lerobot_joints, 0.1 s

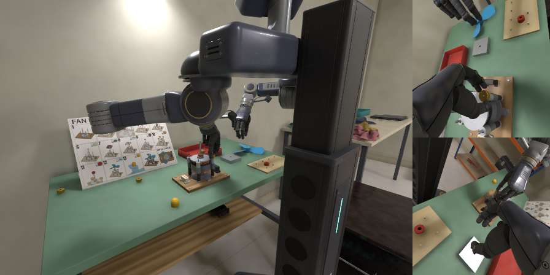R joints 72 96 -91 112 130 -76 -76, 319 -194 151, 0 0 -100, -34 94 0, 40, tips 15 19 124, 24 74 125, 6 74 125, -10 41 66, -21 39 59. L joints 35 82 -92 137 58 -75 47, 283 29 114, -1 11 -99, -56 82 10, 26, tips 15 -26 124, 24 -66 125, 7 -67 125, -10 -40 66, -22 -40 59. Torso joints 527. Base. Camera -312 503 388, 77 -58 -26, -60 -80 -2
{"right_j1.pos": 72.5, "right_j2.pos": 95.6, "right_j3.pos": -91.0, "right_j4.pos": 112.2, "right_j5.pos": 130.4, "right_j6.pos": -75.8, "right_j7.pos": -75.9, "right_grip.pos": 41, "right_thumb_x.pos": 14.7, "right_thumb_y.pos": 19.1, "right_thumb_z.pos": 124.3, "right_index_x.pos": 24.1, "right_index_y.pos": 73.8, "right_index_z.pos": 125.2, "right_middle_x.pos": 6.4, "right_middle_y.pos": 74.0, "right_middle_z.pos": 125.0, "right_ring_x.pos": -10.2, "right_ring_y.pos": 40.6, "right_ring_z.pos": 66.0, "right_little_x.pos": -21.4, "right_little_y.pos": 38.8, "right_little_z.pos": 59.4, "left_j1.pos": 35.0, "left_j2.pos": 81.8, "left_j3.pos": -91.8, "left_j4.pos": 136.8, "left_j5.pos": 58.2, "left_j6.pos": -74.9, "left_j7.pos": 47.1, "left_grip.pos": 27, "left_thumb_x.pos": 14.7, "left_thumb_y.pos": -25.8, "left_thumb_z.pos": 124.1, "left_index_x.pos": 23.8, "left_index_y.pos": -66.2, "left_index_z.pos": 125.4, "left_middle_x.pos": 6.7, "left_middle_y.pos": -66.7, "left_middle_z.pos": 125.5, "left_ring_x.pos": -9.7, "left_ring_y.pos": -40.2, "left_ring_z.pos": 65.6, "left_little_x.pos": -21.6, "left_little_y.pos": -39.5, "left_little_z.pos": 58.7, "t1.pos": 527.2, "forward.pos": 0.0, "left.pos": 0.0, "turn_left.pos": 0.0}

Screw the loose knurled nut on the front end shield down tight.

{"right_j1.pos": 72.5, "right_j2.pos": 95.6, "right_j3.pos": -91.0, "right_j4.pos": 112.2, "right_j5.pos": 130.5, "right_j6.pos": -75.8, "right_j7.pos": -75.9, "right_grip.pos": 41, "right_thumb_x.pos": 14.8, "right_thumb_y.pos": 19.1, "right_thumb_z.pos": 124.3, "right_index_x.pos": 24.1, "right_index_y.pos": 73.8, "right_index_z.pos": 125.2, "right_middle_x.pos": 6.4, "right_middle_y.pos": 74.1, "right_middle_z.pos": 125.0, "right_ring_x.pos": -10.3, "right_ring_y.pos": 40.5, "right_ring_z.pos": 65.1, "right_little_x.pos": -20.6, "right_little_y.pos": 39.0, "right_little_z.pos": 59.6, "left_j1.pos": 34.6, "left_j2.pos": 82.0, "left_j3.pos": -91.8, "left_j4.pos": 136.7, "left_j5.pos": 58.5, "left_j6.pos": -75.1, "left_j7.pos": 47.1, "left_grip.pos": 24, "left_thumb_x.pos": 15.3, "left_thumb_y.pos": -26.9, "left_thumb_z.pos": 124.1, "left_index_x.pos": 23.7, "left_index_y.pos": -63.6, "left_index_z.pos": 125.4, "left_middle_x.pos": 6.7, "left_middle_y.pos": -63.7, "left_middle_z.pos": 125.5, "left_ring_x.pos": -9.7, "left_ring_y.pos": -40.4, "left_ring_z.pos": 65.6, "left_little_x.pos": -21.5, "left_little_y.pos": -39.6, "left_little_z.pos": 58.9, "t1.pos": 527.1, "forward.pos": 0.0, "left.pos": 0.0, "turn_left.pos": 0.0}
